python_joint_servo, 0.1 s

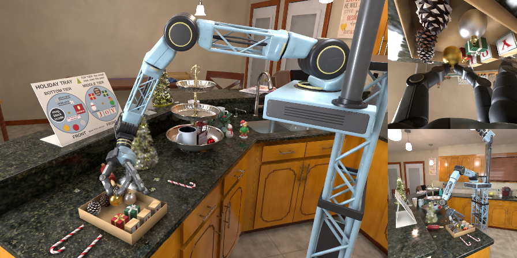R joints -32 76 -10 77 -107 -60 -55, 632 492 100, -36 63 -69, -89 -46 5, 7, tips 0 -18 175, 30 115 165, 0 13 178, -30 115 165. Torso joints 878. Base. Camera -94 1044 681, 52 -78 -35, -83 -56 1
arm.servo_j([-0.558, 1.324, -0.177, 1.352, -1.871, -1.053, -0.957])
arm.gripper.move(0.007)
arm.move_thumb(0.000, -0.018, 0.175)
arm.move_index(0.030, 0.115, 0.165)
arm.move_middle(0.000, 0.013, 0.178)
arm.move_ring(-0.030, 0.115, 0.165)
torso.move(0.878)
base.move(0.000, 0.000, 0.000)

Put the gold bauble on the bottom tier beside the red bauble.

arm.servo_j([-0.549, 1.290, -0.169, 1.407, -1.848, -1.037, -0.980])
arm.gripper.move(0.000)
arm.move_thumb(0.000, -0.016, 0.175)
arm.move_index(0.030, 0.120, 0.161)
arm.move_middle(0.000, 0.011, 0.177)
